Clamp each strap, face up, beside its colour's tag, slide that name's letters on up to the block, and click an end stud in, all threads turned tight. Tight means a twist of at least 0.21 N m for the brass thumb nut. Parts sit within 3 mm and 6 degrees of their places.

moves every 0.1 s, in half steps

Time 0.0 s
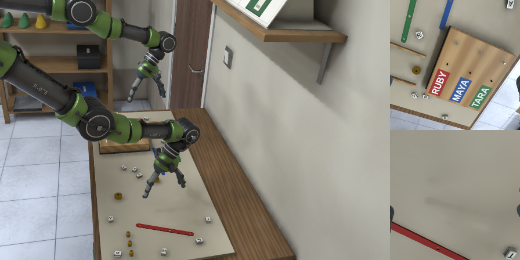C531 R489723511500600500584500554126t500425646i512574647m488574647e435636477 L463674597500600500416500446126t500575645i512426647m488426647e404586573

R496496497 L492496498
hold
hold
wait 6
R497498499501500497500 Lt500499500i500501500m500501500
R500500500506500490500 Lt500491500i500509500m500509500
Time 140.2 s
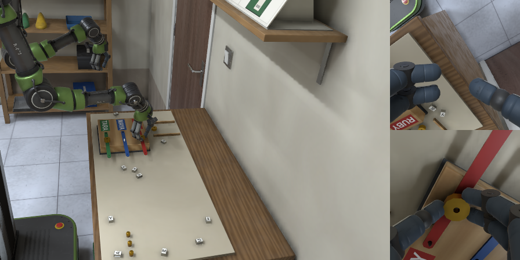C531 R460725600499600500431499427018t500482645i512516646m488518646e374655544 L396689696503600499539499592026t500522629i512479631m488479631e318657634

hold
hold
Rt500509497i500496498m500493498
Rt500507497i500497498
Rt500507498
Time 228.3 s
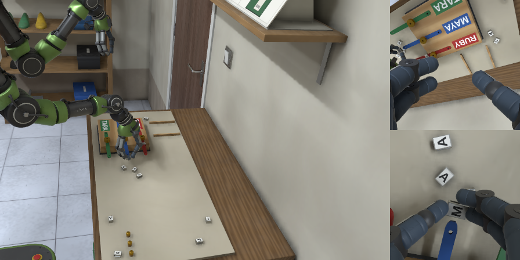C531 R451725562506597478417493444012t500484645i512510645m488518647e372649505 L416646644523596482529511595035t500527645i512475647m488474646e345651603

hold
hold
R499498498t500505498m500491497
Rt500504498i500502500m500492497
R499500503500498500500t500502500i500503501m500493498
R497504511500494500500i500503501m500494498
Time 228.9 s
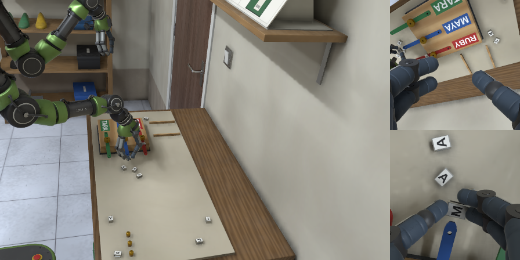C531 R451725562506597478418493444014t500484646i512512645m488518647e372649505 L415646644523596482529511595035t500527645i512475647m488474646e345651603

R495506519500492500500t500505498i500501500m500491497
R492506523t500506497i500499499
R493504524t500505498m500493498
R491502525t500505498i500499500m500492497
R489500534t500507498i500498500m500490497
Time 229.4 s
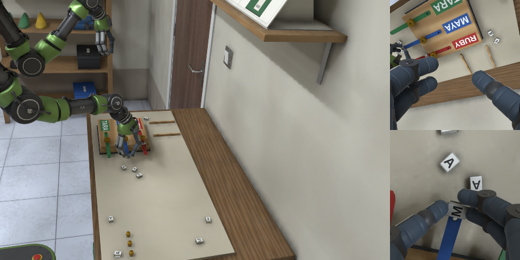C531 R450727567507597478420493441013t500484645i512511645m488518647e374647508 L415646644523596482529511595035t500527645i512475647m488474646e345651603

R485500543
R484498553
R480500559m500489496
R475498574i500497498m500491497
R479500569t500505498m500492498
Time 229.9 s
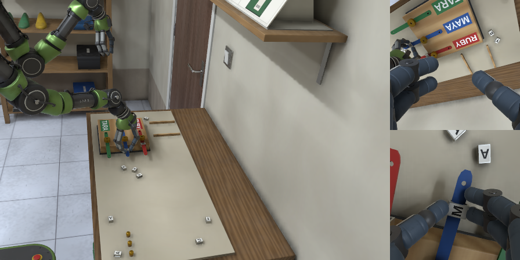C531 R446727578507597478419493441016t500485645i512519648m488518647e376643516 L415646643523596482529510595035t500527645i512475647m488474646e345651603

R484498557t500506497i500489496
R488498541t500507497i500488496
R494498522m500492498 L500498496
hold
hold
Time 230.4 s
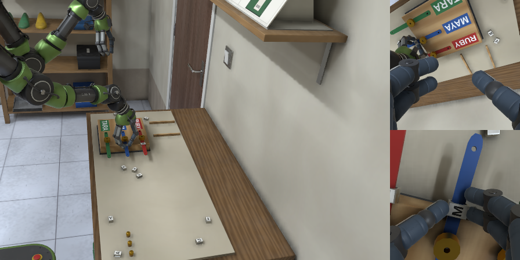C531 R444727585507597478419492441016t500485644i512519647m488518647e378638523 L416646644523596482529511595035t500527645i512475647m488474646e345651603

hold
hold
Rt500505498i500491497m500494498
Rt500502499i500497499m500498499
Rt500499500i500501500m500501500
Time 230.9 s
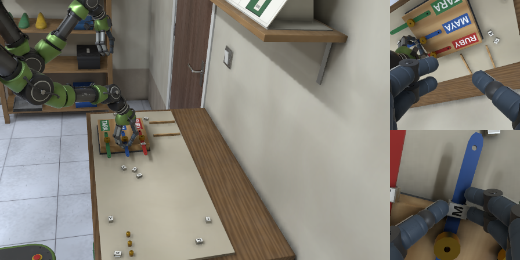C531 R444727585507597478419493441017t500485644i512519647m488519647e378638523 L416646644523596482529511595035t500527645i512475647m488474646e345651603

Rt500498500i500502500m500502500
Rt500497500i500503500m500503500
Rt500495500i500505500m500504500
Rt500490501i500506500m500506500
Rt500488501i500504499m500504499
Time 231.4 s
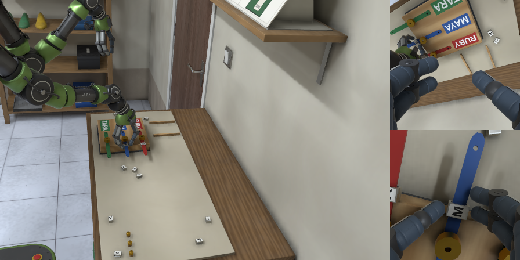C531 R445727585507597478419493441028t500480644i512525647m488525647e378638523 L416646643523596482529511595035t500527645i512475647m488474646e345651603

Rt500488501
Rt500489501
hold
Rt500492501
R499496503500502500500t500493502
R500482500500510500500t500493502
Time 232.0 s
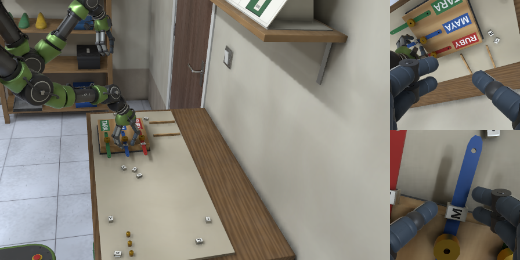C531 R445726585507597478419493442036t500473645i512526647m488526646e378638523 L416646643523596482529511595035t500527645i512475647m488474646e345651603

R501466497502524499500
R506460490502556499500
R509464479504588500500t500503500
R512472473511612496500t500506499
R514482467517622490500
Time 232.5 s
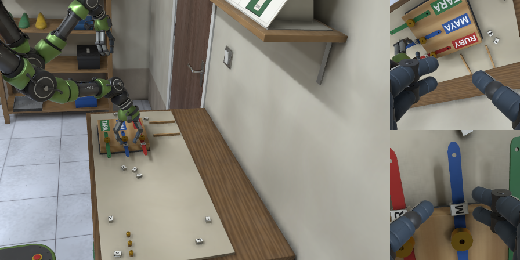C531 R446720583498598480402494482039t500470646i512526647m488526646e380635526 L415646644523596482529511595035t500527645i512475647m488474646e345651603

R516488466522626490500
R516492466525628491500
R516494463524628498500t500501500
R514496463524628503500
R516496463523628508500
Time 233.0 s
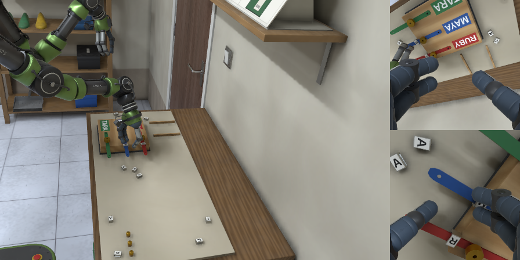C531 R449719577493600503427493568036t500473645i512526647m488526646e386632526 L416646644523596482529511595035t500527645i512475647m488474646e345651603

R514498463520628512500
R515496462519628514500
R514496463519626517500
R514496463519626517500
R514496463517626518500
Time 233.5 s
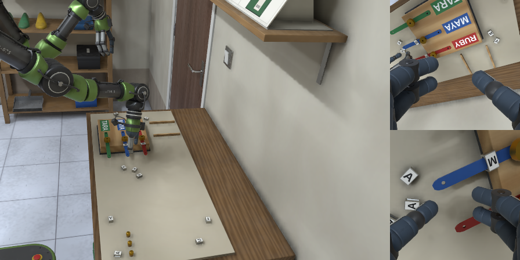C531 R453719570496597524512477597036t500473645i512526647m488526646e395629521 L416646644523596482529511595035t500527645i512475647m488474646e345651603

R511498462515626519500
R512498464513626523500
R512498464507628526500
R514498467503628526500
R511500466497628527500
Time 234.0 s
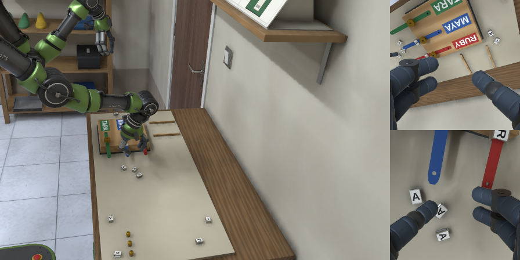C531 R456719563508595530587479544036t500473645i512526647m488526646e398633511 L416646643523596482529511595035t500527645i512475647m488474646e345651603

R512500468496626525500
R510500469496626521500
R510504469498628513500
R509506470499630507500
R509508470500630504500
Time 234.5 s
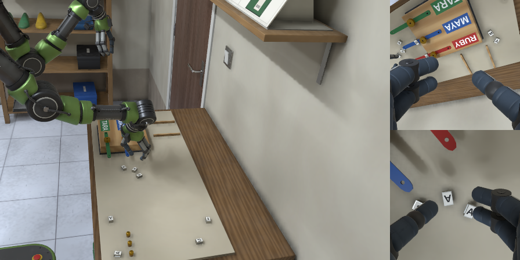C531 R459720557517597515589492455036t500473645i512526647m488526646e391641502 L416646643523596482529511595035t500527645i512475647m488474646e345651603

R508508473501630502500
R509512475502630499500
R509514475502630499500
R510516476502628499500
R511516478502622499500
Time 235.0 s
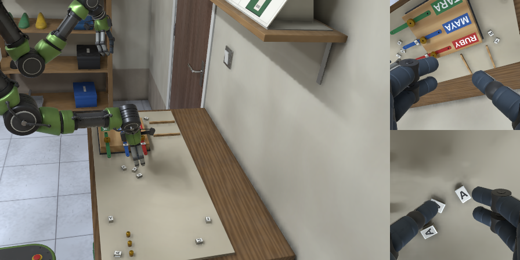C531 R462723551521598495514492401036t500473645i512526647m488526646e378649496 L416646643523596482529511595035t500527645i512475647m488474646e345651603

R512516480501612497500
R509512483501594497500
R507508487501572497500
R502504492502544499500
hold
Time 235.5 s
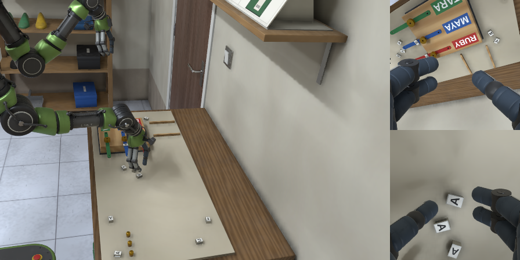C531 R464725548515597484452493413036t500473645i512526647m488526646e375650497 L416646643523596482529511595035t500527645i512475647m488474646e345651603

hold
hold
hold
R499514498
R497530499498498501500
R497544499498496501500
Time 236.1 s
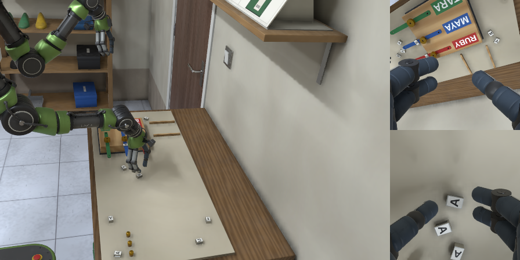C531 R464728547515597483449493414036t500473645i512526647m488526646e376650497 L416646643523596482529511595035t500527645i512475647m488474646e345651603

R497548499
R498542497500496500500
R498532497
R498518497
hold
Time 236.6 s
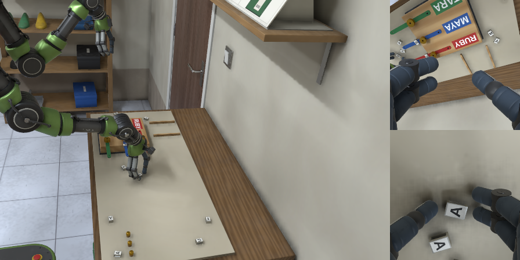C531 R464736547515597483452492413035t500474645i512526647m488526646e378648499 L416646643523596482529511595035t500527645i512475647m488474646e345651603

hold
hold
hold
R496502497500500500500t500508500i500492500m500492500
Rt500501500i500499500m500499500
Rt500505499i500496499m500497499
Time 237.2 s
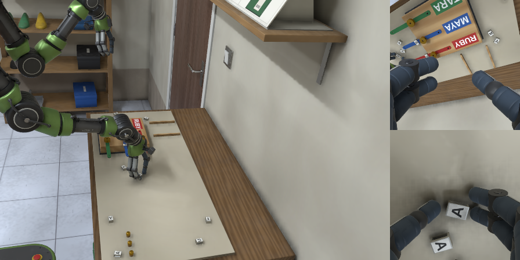C531 R464736548515597483452493413030t500476645i512523647m488523647e378648499 L416646643523596482529511595035t500527645i512475647m488474646e345651603

Rt500509497i500494498m500494498
Ri500493498
Rt500507498m500494499
Rt500504499i500496499
Rm500495499
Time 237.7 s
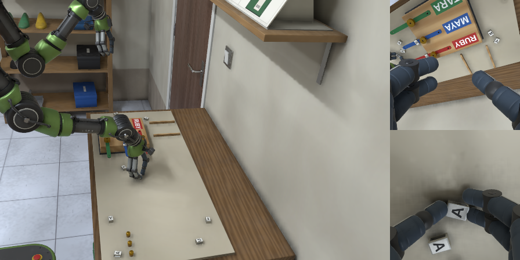C531 R464736547515597483452492413016t500484643i512516645m488519645e378648499 L416646643523596482529511595035t500527645i512475647m488474646e345651603

R499488498500496500500i500498500
R499470498500486500500
R498460497500466500500
R498460497500440500500t500504500i500499500m500494499
R498466497500414500500
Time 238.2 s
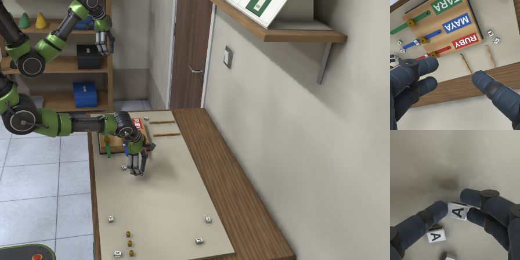C531 R464731547517597485467492406015t500484643i512514644m488519646e377649497 L416646643523596482529511595035t500527645i512475647m488474646e345651603

R498472497500396500500t500504499
R498474497502384499500t500505498i500498500m500493498
R499476498503376501500m500492498
R500476500503370501500t500504499
R498478501501368502500
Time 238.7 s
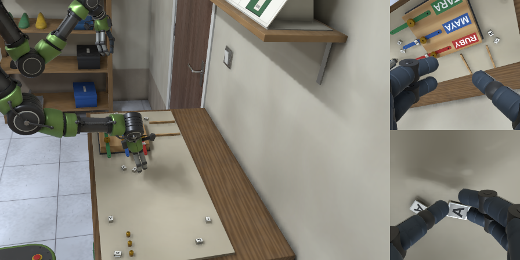C531 R464726547523597503547492412013t500485644i512512644m488519646e383647495 L416646643523596482529511595035t500527645i512475647m488474646e345651603

R497480502500370500500t500504499
R493482504501370497500
R491486505501370493500
R488488507502370487500
R484492509501372481500
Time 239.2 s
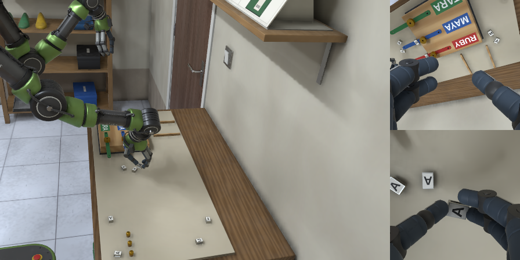C531 R463723549514596522599488488013t500485644i512512644m488518646e398636501 L416646643523596482529511595035t500527645i512475647m488474646e345651603

R482494512500372479500
R481496515498372480500
R482494517493372483500
R482496517490372485500
R483496519486372487500
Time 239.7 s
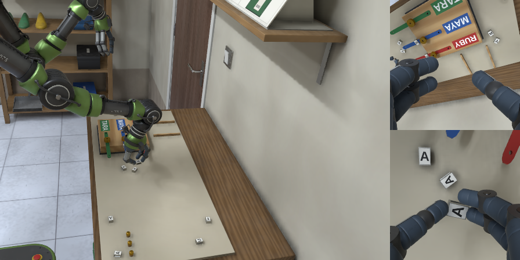C531 R459723552502596528565477572013t500485644i512512644m488518646e400631509 L416646643523596482529511595035t500527645i512475647m488474646e345651603

R482498517484370488500
R483496519482370487500
R480498518483370489500
R480496518482372492500
R482496517480372497500
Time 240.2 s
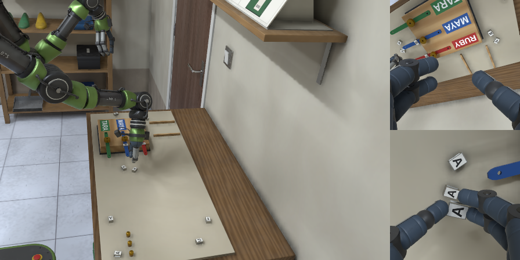C531 R456723557489599512477486596013t500485644i512512644m488518646e394632517 L416646644523596482529511595035t500527645i512475647m488474646e345651603

R482498517480372502500
R482500517481372506500
R484500516483372510500
R483502514484372509500
R483504511490372506500
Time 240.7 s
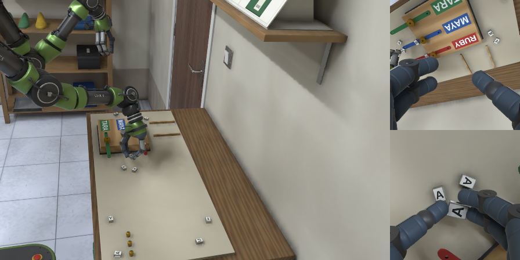C531 R453723560486598485408493538013t500485644i512512644m488518646e385637518 L416646644523596482529511595035t500527645i512475647m488474646e345651603

R484508509494372501500
R487510505500376500500
R489510501502388499500
R495508498502410499500
R499506498501438497500
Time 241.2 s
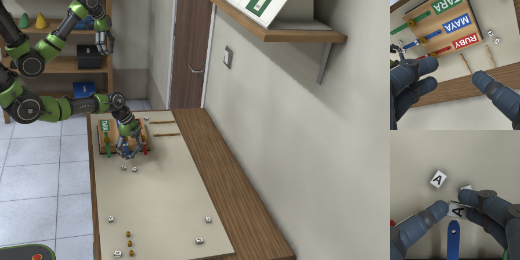C531 R450725562502597478411492455013t500485644i512512644m488518646e374647507 L415646643523596482529511595035t500527645i512475647m488474646e345651603

R501504497501466497500
Ri500499500m500491497
R498500497
hold
hold
R496500505
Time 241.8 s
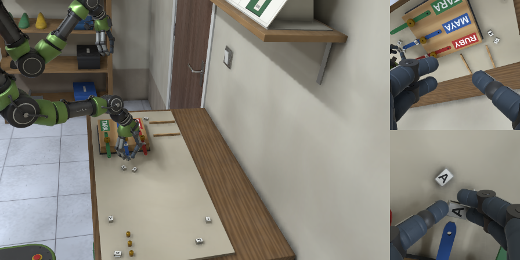C531 R451726562507597478418493443013t500485644i512511644m488518646e372649505 L416646644523596482529511595035t500527645i512475647m488474646e345651603

R494502515501500502500
R494504522
R492506523
R491502525
R490500528
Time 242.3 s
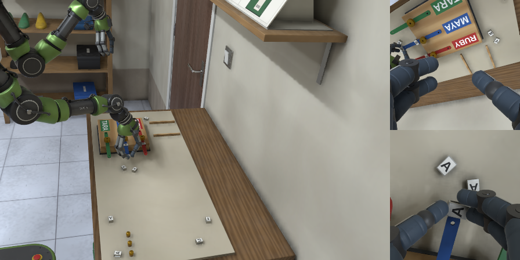C531 R450727566506598479418492443013t500485644i512511644m488518646e374647508 L416646644523596482529511595035t500527645i512475647m488474646e345651603

R489498534
R486498537
R485498543
R482498549
R484498550t500506498i500495498m500493498
